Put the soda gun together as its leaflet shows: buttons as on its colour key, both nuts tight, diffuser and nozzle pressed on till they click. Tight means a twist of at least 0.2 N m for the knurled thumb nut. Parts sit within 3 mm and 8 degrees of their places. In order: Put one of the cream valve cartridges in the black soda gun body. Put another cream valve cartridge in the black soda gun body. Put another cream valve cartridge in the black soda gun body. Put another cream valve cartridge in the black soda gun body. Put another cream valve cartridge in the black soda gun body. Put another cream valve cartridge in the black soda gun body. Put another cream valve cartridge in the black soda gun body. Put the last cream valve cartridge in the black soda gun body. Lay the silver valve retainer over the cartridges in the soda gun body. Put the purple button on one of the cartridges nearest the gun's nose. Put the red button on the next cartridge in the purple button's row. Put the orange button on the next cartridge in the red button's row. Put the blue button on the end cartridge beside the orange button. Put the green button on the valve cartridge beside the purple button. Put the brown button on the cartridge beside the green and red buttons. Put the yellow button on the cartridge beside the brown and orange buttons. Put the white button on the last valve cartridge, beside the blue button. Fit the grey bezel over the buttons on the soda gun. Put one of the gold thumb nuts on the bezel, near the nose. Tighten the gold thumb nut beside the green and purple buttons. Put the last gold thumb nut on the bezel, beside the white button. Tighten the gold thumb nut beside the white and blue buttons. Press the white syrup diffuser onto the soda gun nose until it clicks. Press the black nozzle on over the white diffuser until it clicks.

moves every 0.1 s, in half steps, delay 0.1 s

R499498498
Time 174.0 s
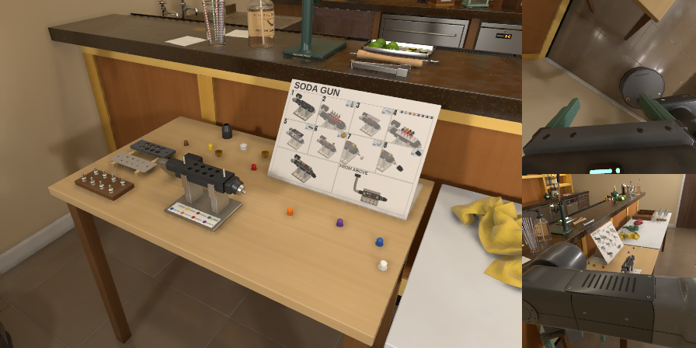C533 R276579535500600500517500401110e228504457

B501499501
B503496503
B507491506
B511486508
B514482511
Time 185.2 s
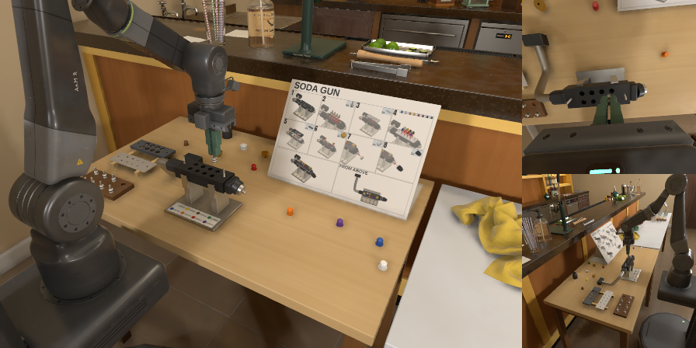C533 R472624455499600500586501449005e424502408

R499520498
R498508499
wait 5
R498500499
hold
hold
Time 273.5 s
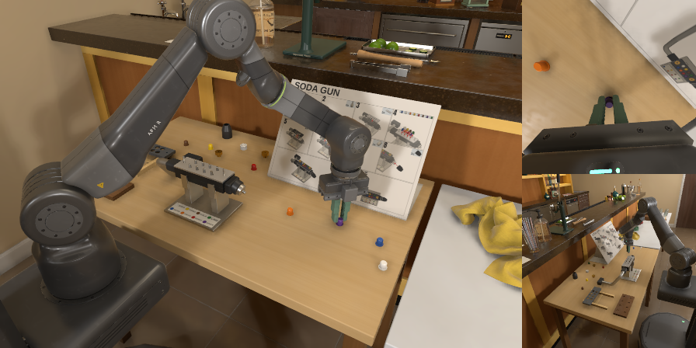C533 R550660435499600500597501525014e484538421

R487420502
R474404505
R460400507
R443408511
R426422512
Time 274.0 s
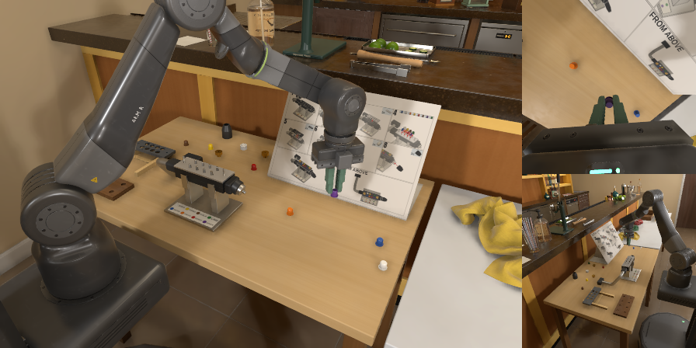C533 R543636437500600500597500525014e472525417

R411440514
R399458517
R395472520
R393486519
R391494519500500500500
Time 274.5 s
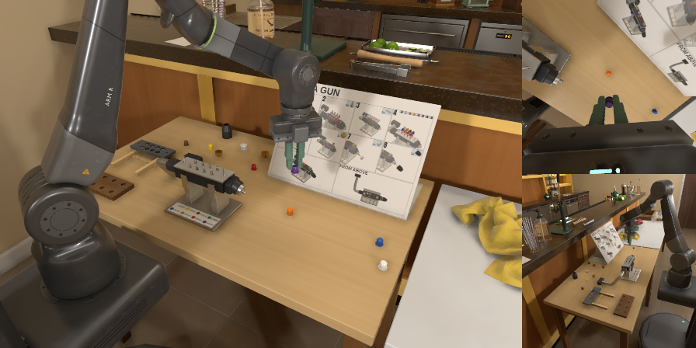C533 R518624441500600500597500525014e451511413

R390498521
R390498521
R393498519
R393498519
R395500520
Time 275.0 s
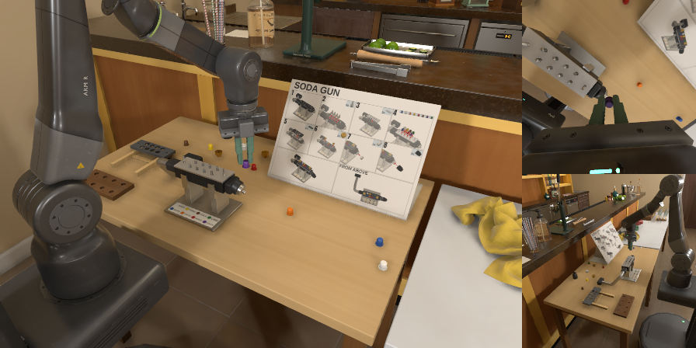C533 R488624447501600500597500524014e432504408

R406502517
R426508512
R454516508
R480522505
R496518501
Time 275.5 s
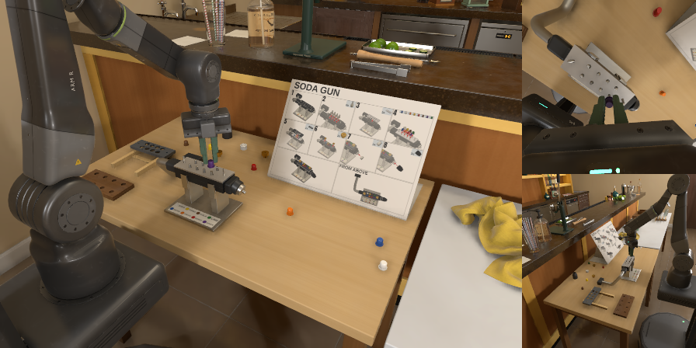C533 R468626451500600500597500524014e422501405

hold
R501502498
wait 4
R500500500
hold
hold
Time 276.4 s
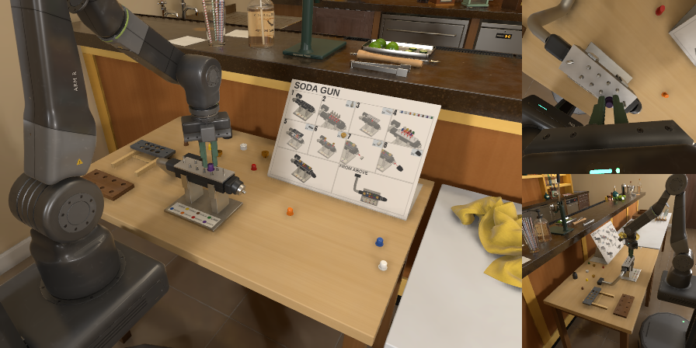C533 R468628451500600500597500524014e423502407

hold
R501502498
R501504498
R500506500
R500508500
R500508500
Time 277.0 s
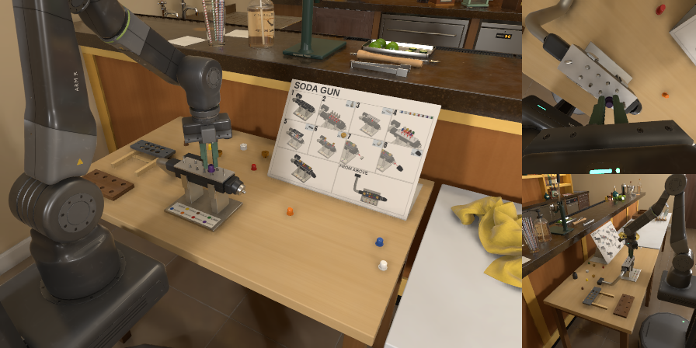C533 R469629451500600500597500524014e423502408

R500508500
R498506499
hold
hold
hold
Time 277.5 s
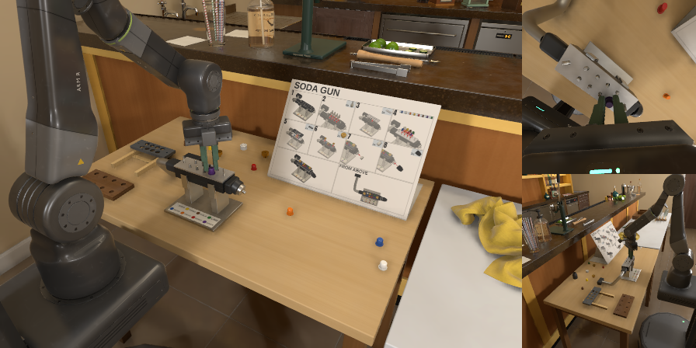C533 R469631451500600500597500524014e424502409

R501500498500500500510
R501500498500500500509
hold
hold
R498490499
